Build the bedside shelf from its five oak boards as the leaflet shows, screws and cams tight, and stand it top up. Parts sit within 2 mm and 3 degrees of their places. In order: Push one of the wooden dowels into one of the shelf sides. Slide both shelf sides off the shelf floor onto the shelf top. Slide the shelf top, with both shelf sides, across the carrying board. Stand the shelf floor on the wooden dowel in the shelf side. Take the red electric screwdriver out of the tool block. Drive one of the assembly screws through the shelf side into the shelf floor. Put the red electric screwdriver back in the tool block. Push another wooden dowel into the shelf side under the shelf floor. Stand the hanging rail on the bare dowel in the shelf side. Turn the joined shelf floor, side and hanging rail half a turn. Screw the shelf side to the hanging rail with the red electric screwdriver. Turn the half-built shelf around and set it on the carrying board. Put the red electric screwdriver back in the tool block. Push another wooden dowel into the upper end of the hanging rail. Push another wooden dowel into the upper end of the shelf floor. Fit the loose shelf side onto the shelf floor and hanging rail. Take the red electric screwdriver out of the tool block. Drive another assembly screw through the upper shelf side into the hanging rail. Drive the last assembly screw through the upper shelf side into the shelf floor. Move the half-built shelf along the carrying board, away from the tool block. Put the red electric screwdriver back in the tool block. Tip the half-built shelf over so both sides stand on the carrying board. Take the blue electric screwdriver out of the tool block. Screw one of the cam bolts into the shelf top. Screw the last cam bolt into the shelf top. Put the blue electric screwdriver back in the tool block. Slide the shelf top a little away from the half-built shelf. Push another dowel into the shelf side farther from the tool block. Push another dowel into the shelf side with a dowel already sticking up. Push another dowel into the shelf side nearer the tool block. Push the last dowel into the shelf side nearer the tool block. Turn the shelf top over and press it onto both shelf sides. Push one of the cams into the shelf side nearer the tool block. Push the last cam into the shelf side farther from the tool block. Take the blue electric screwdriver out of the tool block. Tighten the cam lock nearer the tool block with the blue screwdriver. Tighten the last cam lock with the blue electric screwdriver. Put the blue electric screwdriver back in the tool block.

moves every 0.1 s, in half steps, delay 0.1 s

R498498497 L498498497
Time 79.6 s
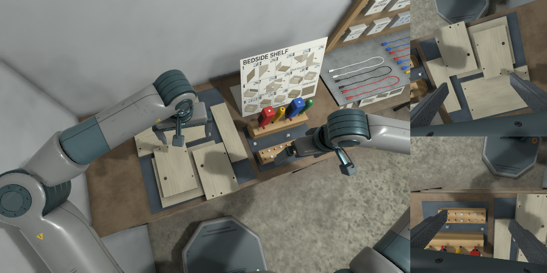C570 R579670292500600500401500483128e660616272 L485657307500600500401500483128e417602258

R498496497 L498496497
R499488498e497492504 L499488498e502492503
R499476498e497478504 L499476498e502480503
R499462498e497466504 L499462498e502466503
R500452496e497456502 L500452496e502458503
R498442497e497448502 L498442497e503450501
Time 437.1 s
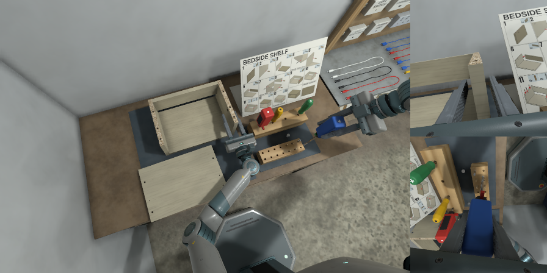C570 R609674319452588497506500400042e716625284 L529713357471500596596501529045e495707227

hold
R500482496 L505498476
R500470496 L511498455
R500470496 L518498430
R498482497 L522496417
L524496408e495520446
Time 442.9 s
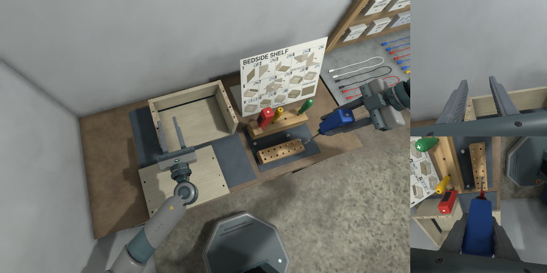C570 R596650313452588497506500400042e704603277 L466668329471499596596500529045e435670195

L517498506 B498508500
L515498503 B499505500
hold
L504498500 B500501500
L503498501
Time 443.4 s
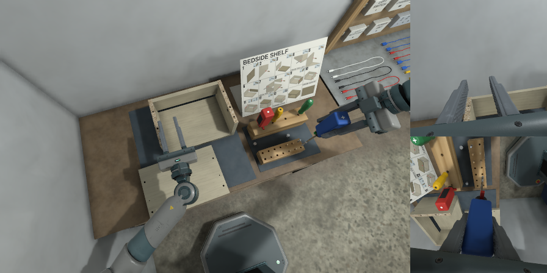C570 R594650311452588497505500400042e702603276 L467668329471499596596501529045e435672196

L503498501 B499502499
L503498498 B499503500
L506496499 B499504500
L507498501 B499505500
L509498504 B499506500
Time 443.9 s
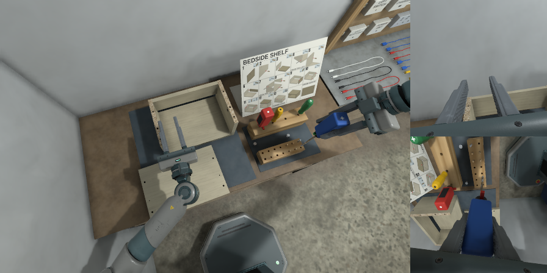C570 R593650310452588497505500400042e701603275 L467668328471499596596501529045e434672196

L512498505 B499506500
L515498506 B499507500
L517498506 B499508500
L516498505 B498508500
L516496507 B498509500
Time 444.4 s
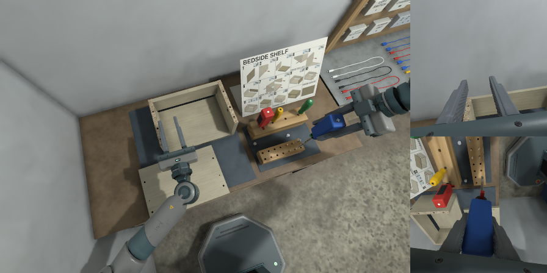C570 R589650309452588497505500400042e697603273 L467668329471500596596501529045e433674197

L518496508 B498509500
R498496497 L518498508 B498510500
L521500509 B498510500
L523500508 B498511500
L521498509 B498511500
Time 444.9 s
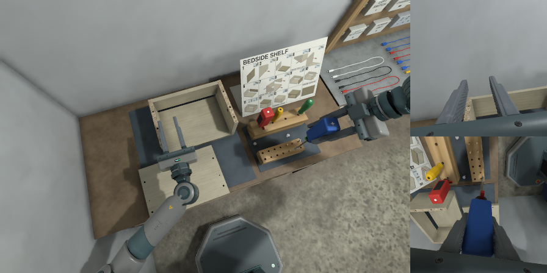C570 R585650306452588497505500400042e693603270 L467668328471499596596500529045e432675198

L521498509 B498511500
L521496509 B498510500
L523498508 B498510500
L523498508 B498510500
L521498509 B498511500
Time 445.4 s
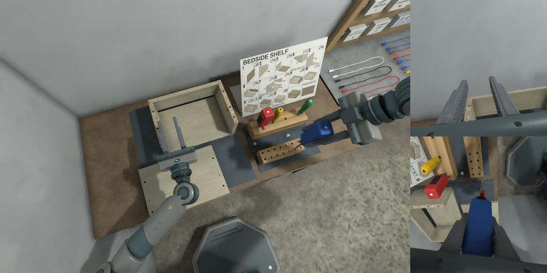C570 R580650303452588497505500400042e687603268 L467668328471500596596501529045e431677199

L519498510 B498510500
L518498508 B498510500
L520498507 B499509500
L520496507 B499509499
L516498507 B499508499
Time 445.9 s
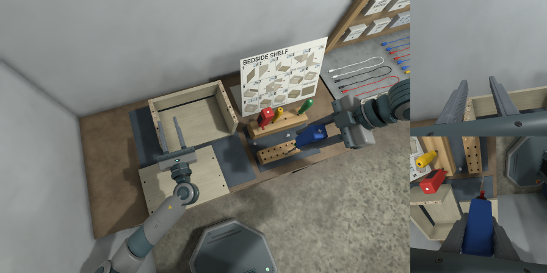C570 R575650301452588497505500400042e683603265 L467668328471499596596501529045e431678200

L515498506 B498507500
L513498502 B498506501
L511498503 B499506500
L510498501 B499505500
L506498503 B499504500
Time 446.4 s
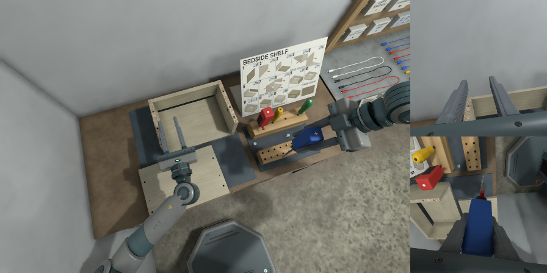C570 R572650299452588497505500400042e680603263 L467668328471499596596501529045e430679200

L507498501 B499503500
B500503500
L503498498
hold
hold
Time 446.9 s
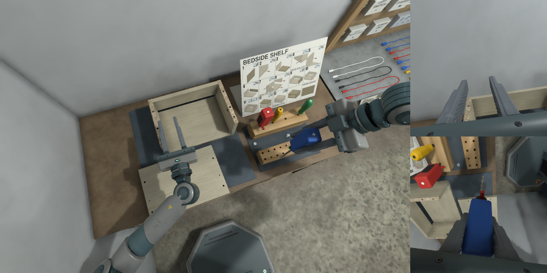C570 R571650298452588497505500400042e679603263 L467668328471500596596500529045e430679200

hold
hold
hold
hold
hold
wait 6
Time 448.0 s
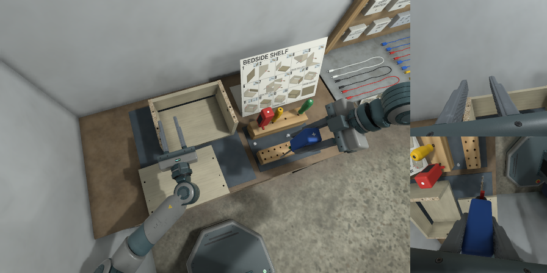C570 R571650299452588497505500400042e679603263 L467668328471500596596501529045e430679200

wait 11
L500498496
L503498496 B501502500
L506498494 B502503500
L509498495 B503505500
L512498493 B504506500
L517498493 B504507500
L520498491 B505507500
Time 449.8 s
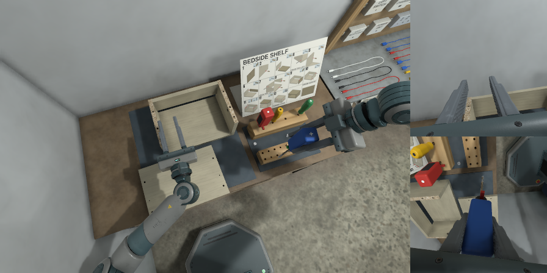C570 R568650299452588497505500400042e676603264 L467668329471500596596500529045e429680202

L525498491 B505509500
L526498490 B506510500
L528498489 B507511500
L528498489 B508511500
L531498490 B508512500
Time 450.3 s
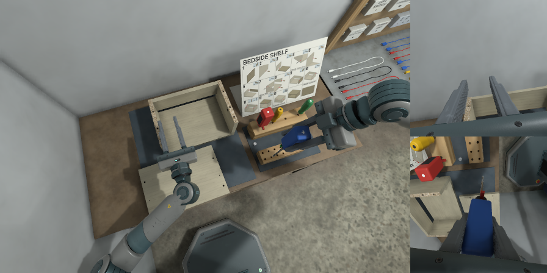C570 R563650301452588497505500400042e670603265 L467668329471499596596501529045e427682204

L535498489 B508513500
L537496488 B508514500
L538496486 B508514500
L538498486 B508514501
L539500487 B509514501
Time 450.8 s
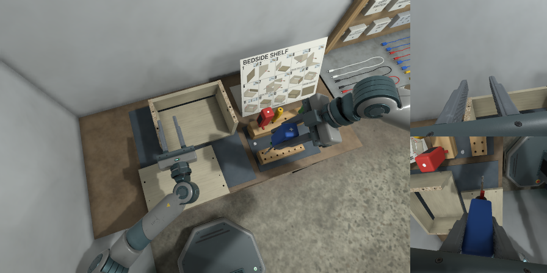C570 R554650303452588497505500400042e661603267 L467668329471499596596501529045e425684207

L539498487 B509514500
L540498489 B509514500
L539498487 B509514500
L538498486 B509514500
L536498487 B508514500
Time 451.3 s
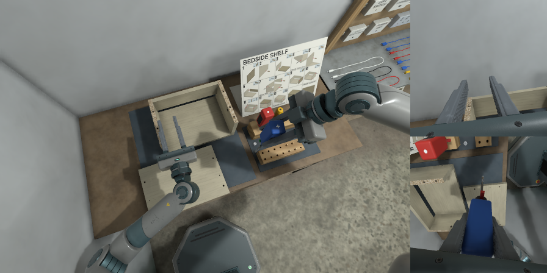C570 R546650305452588497506500400042e652603270 L467668329471500596596501529045e423686210

L534496488 B508513500
L533496489 B508512500
L531498490 B507512500
L529498491 B506511500
L528498489 B506510500
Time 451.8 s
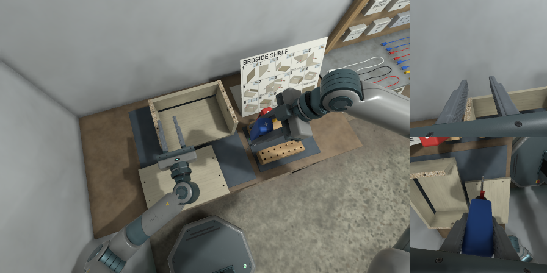C570 R538651307452588497506500400042e645603272 L466668329471500596596501529045e421688212

L524498489 B506509500
L523498492 B505508500
L517498493 B504506500
L515498494 B503505500
L512498493 B502504500
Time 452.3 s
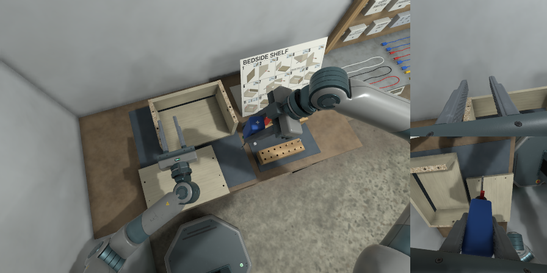C570 R533650308452588497506500400042e640603273 L467668329471500596596500529045e421689214

B502503500
L503498494
L501498497
L501498497
hold
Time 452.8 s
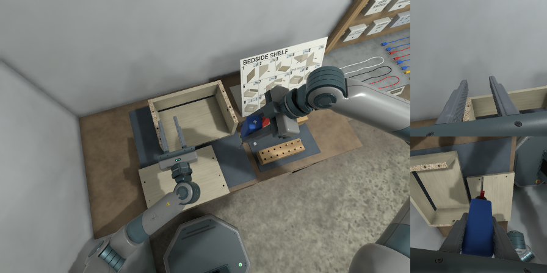C570 R532650308452588497506500400042e640603273 L467668329471500596596501529045e421689214

hold
hold
hold
hold
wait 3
L482508496501494486460
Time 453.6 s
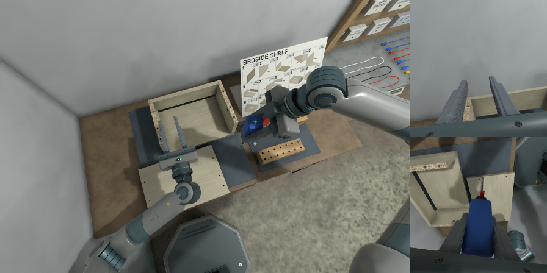C570 R532650308452588497506500400042e640603273 L467668329471500596596501529045e421689214

L465520495502486471460
L441536492501478453465
L428548490501474440500
L418562489496472429500
L420572488492472424500
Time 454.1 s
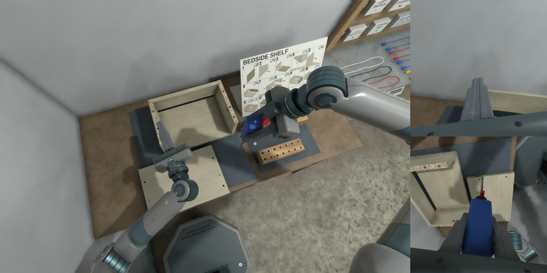C570 R532650308452588497506500400042e640603273 L455676328459512591585468542000e426692208

L424580488486474423500
L433584487482476423500
L441586489476478421500
L448586490475482422500
L457582492470484423500
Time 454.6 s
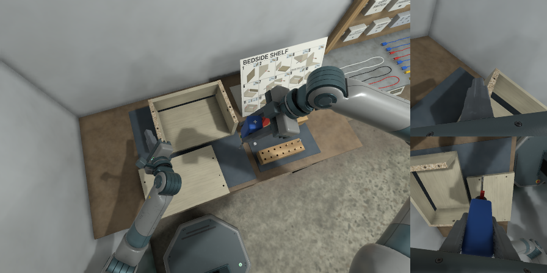C570 R532650308452588497506500400042e639603273 L441695326462548579545436561000e430695203

L463576491468488424500
L472566491468490424500
L479558487468490424500
L487546482467492422500
L495536475469492421500
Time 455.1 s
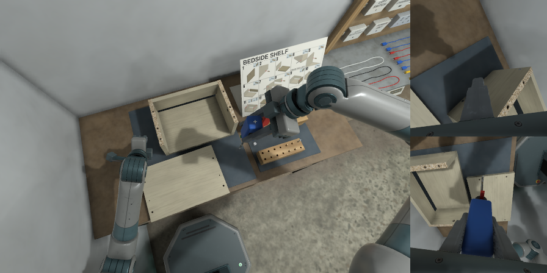C570 R532650308452588497506500400042e640603273 L435710324494579561501438579000e428693206

L503526461472492422500
L508520449472490422500
L512520427470488423500e508506489
L512520408468484424500e515512473
L510524391468480431500e522518453
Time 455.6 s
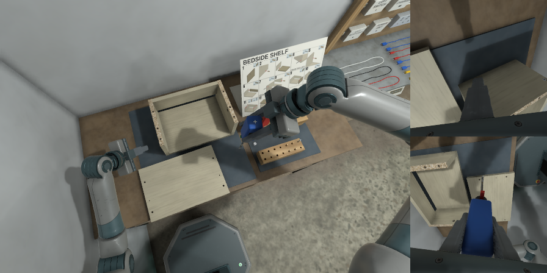C570 R532650308452588497506500400042e640603273 L437716312538581545464468588000e428694205

L504526385468478440500e522520442
L499522397473480453500
L497516417480484465500e503514448
L497508449489490481500e492506465
hold
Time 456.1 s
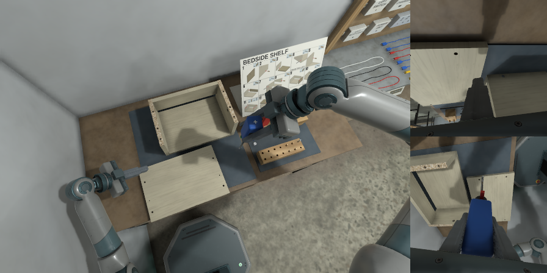C570 R532650308452588497506500400042e640603273 L437721292559571539446499584000e431698192

hold
hold
hold
hold
R478502485497500499500 L498514497500500500500
R453510474495500498500 L498532497
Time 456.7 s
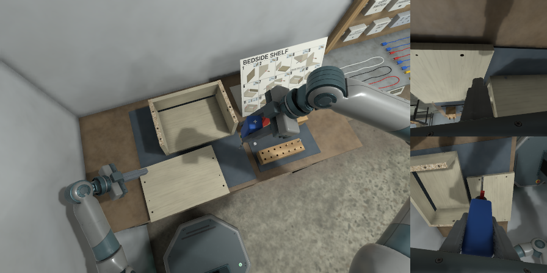C570 R532650308452588497505500400042e639603273 L437721292559571539446500584000e431698191

R422522459490498499500 L499546498
R396528450487498498500 L497550499498500501500
R378534442487496498500 L499544498
R370536440490496499500 L500534500
R367538439493498499500e382546580 L501520497
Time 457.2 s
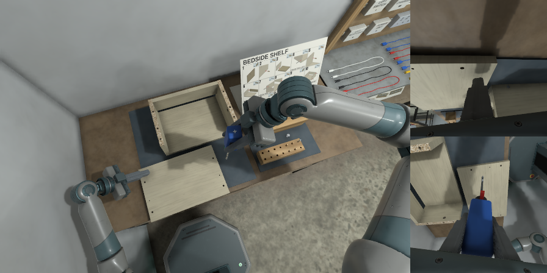C570 R512657299453588489507491401042e623611289 L437731292559571538446501584000e431698190

R367538439496498497500e376544577 L501508497
R367538439e367542570
R367538439501498497500 L501508497498500501500
R368538437502498499500
R369538434503498498500
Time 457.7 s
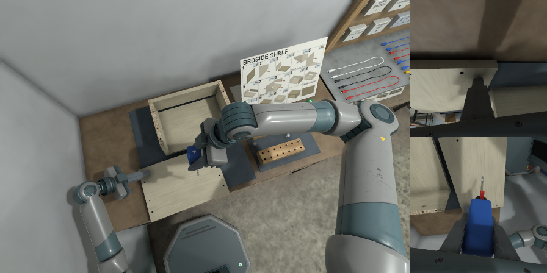C570 R483666286455588486508489401042e593621303 L437731292559571538446500584000e431698190

R371538430504498500500
R371536430505500502500
R371538430508502502500
R372538432510504506500
R377540436511506508500
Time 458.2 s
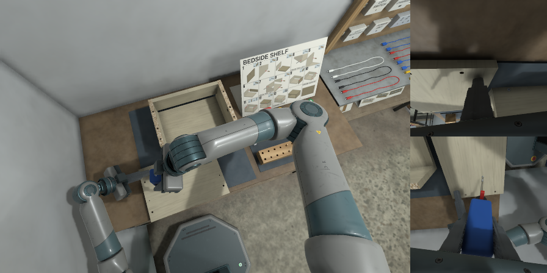C570 R455675271455589490509493401042e559632307 L437731292559571538446500584000e431698190

R390544443511506508500
R422550459510506506500
R455552477
R483538491
hold
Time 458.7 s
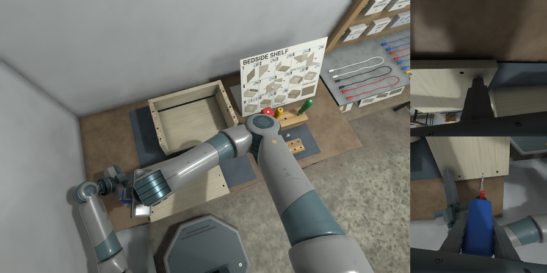C570 R436686261452588498505500400042e542642301 L437731292560571538446500584000e431698190

hold
hold
hold
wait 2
R503498501
R504498503
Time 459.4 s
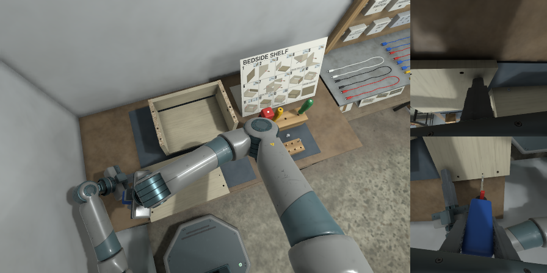C570 R436688261452587498505500400042e542643301 L437731292560571538446500584000e431698190

hold
R503498501
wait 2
R500500500
R500502500501500497500
R499502498
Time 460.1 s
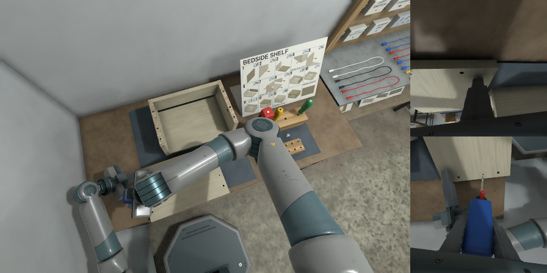C570 R436688262452587498505500400042e543643301 L437731292559571538446500584000e431698190

hold
hold
hold
R502500499
R502504499
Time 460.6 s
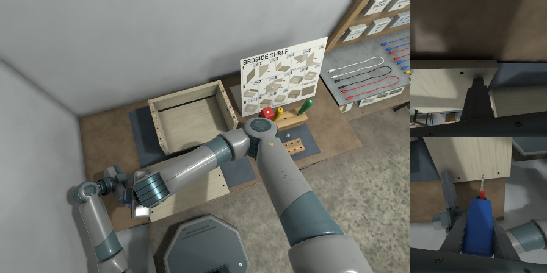C570 R436689262453588498505500400042e542643301 L437731292559571538446500584000e431698190

R502506499
R502502499
hold
hold
hold
R501496497
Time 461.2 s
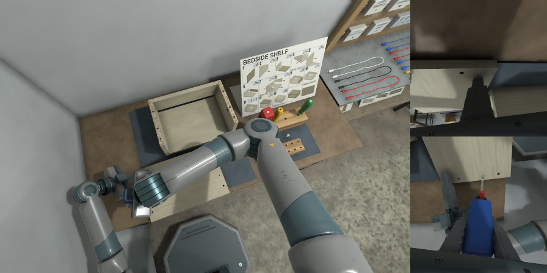C570 R436690262453588498505500400042e542644300 L437731292559571538446500584000e431698190

hold
hold
hold
R500498500
hold
hold
hold
R501496497
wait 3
R502502499
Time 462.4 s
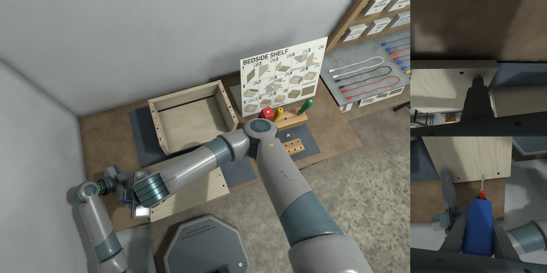C570 R435690261453588498505500400042e542644300 L437731292559571538446500584000e431698190

R502506499
R502506499
hold
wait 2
R500500500
R500502500
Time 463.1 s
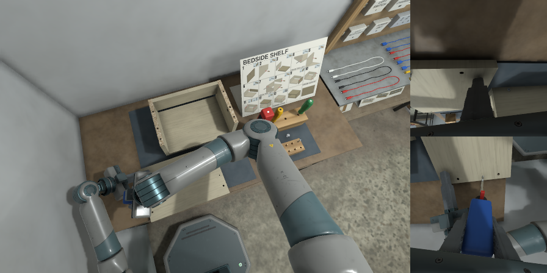C570 R436691261453588498505500400042e542644300 L437731292559571538446500584000e431698190

R500504500
hold
hold
R502504499
hold
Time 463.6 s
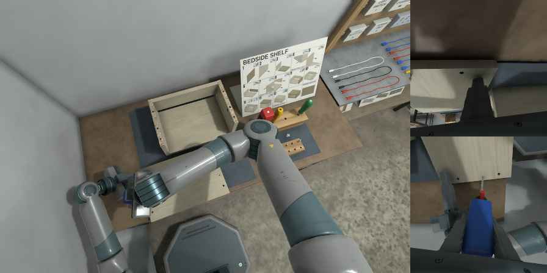C570 R435691262452588498505500400042e542645300 L437731292559571538446500584000e431698190

hold
hold
hold
hold
hold
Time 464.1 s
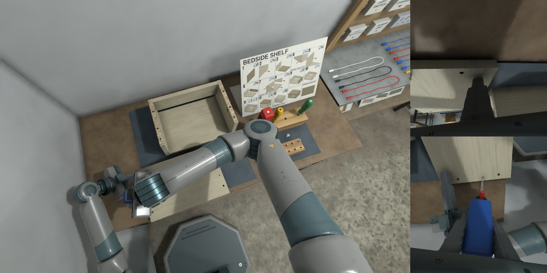C570 R435691261453588498505500400042e542644300 L437731292559571538446500584000e431698190

R499506498
hold
hold
R500506500
hold
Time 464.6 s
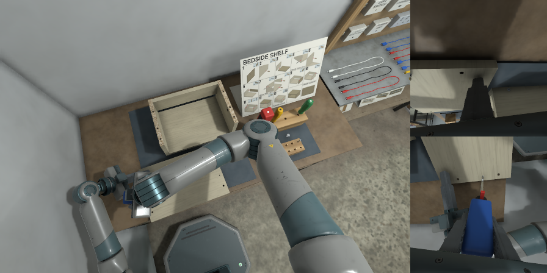C570 R435691261453588498505500400042e542644300 L437731292559571538446500584000e431698190

hold
hold
hold
hold
R499508498
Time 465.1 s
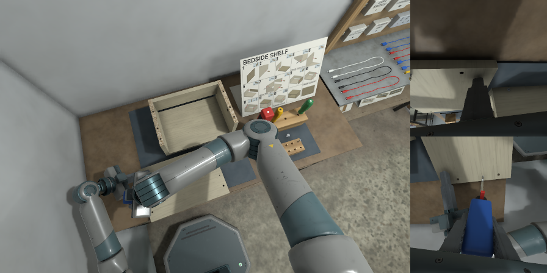C570 R435692261453588498505500400042e542644300 L437731292559571538446500584000e431698190

R497510499
R497512499
R498514501
R498516501
R497518499
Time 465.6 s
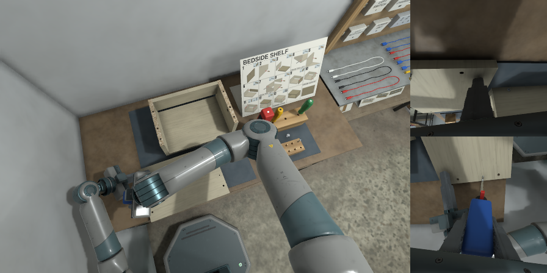C570 R435692261453588498506500400042e542644300 L437731292559571538446500584000e431698190

R497518499
R497520499499502503500
hold
R497520499
R497520499
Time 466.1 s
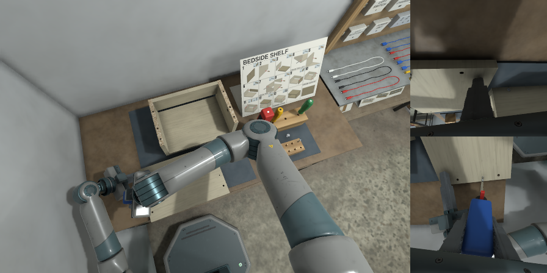C570 R435692261454589497506500400042e541644300 L437731292559571538446500584000e431698190

R497520499e509510495
R497520499
R497520499
R497522499
hold
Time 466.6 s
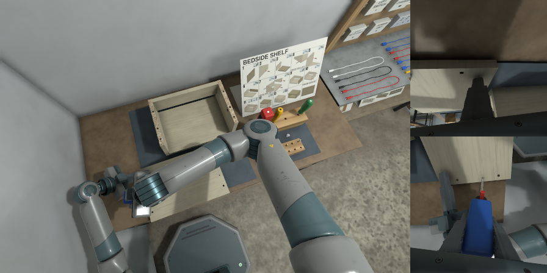C570 R435693261454589497506500400042e542644300 L437731292559571538446500584000e431698190

R496522500
hold
R496522500
R497522499
R497522499
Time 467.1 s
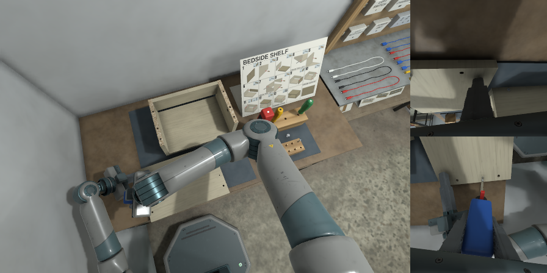C570 R435693262454589497506500400042e542644300 L437731292559571538446500584000e431698190

R497522499
R496522500
hold
hold
hold
